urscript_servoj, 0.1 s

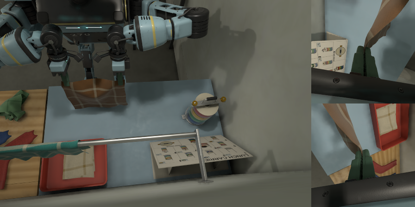R joints 126 29 -73 130 84 -106 10, 407 -92 310, 43 -1 -90, 90 -3 43, 2. L joints 151 40 -100 133 92 -82 0, 418 135 311, 43 -1 -90, -90 3 -43, 2. Torso joints 405. Base. Camera 831 163 1106, -35 14 -93, 12 99 10
servoj([2.1929, 0.5035, -1.2800, 2.2720, 1.4683, -1.8559, 0.1742]) # right
rq_move(251) # right
servoj([2.6339, 0.6983, -1.7408, 2.3164, 1.6050, -1.4278, 0.0082]) # left
rq_move(251) # left
set_torso([0.405])
set_base([0.000, 0.000, 0.0000])

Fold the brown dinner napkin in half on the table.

servoj([2.3030, 0.5866, -1.3776, 2.2998, 1.5379, -1.7493, 0.1609]) # right
rq_move(254) # right
servoj([2.6458, 0.6351, -1.7450, 2.2892, 1.6371, -1.4158, 0.0386]) # left
rq_move(254) # left
set_base([0.000, 0.000, -0.0001])
